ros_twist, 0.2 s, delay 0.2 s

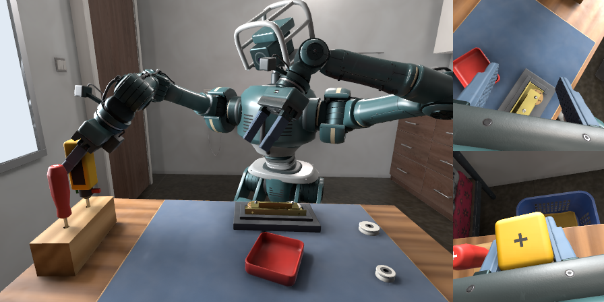R 649 -253 975, 34 -62 -71, -87 -49 1, 42. L 456 95 1021, 42 -40 -82, -69 -72 0, 76. Base. Camera 966 289 1147, -85 -45 -27, -46 89 -1

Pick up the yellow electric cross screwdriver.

right_twist: {linear: {x: -0.001, y: 0.001, z: 0.147}, angular: {x: 0.00, y: 0.00, z: 0.00}}
right_gripper: {position: 0.029}
left_twist: {linear: {x: 0.000, y: 0.000, z: 0.000}, angular: {x: 0.00, y: 0.00, z: 0.00}}
left_gripper: {position: 0.076}
cmd_vel: {linear: {x: 0.000, y: 0.000}, angular: {z: 0.00}}
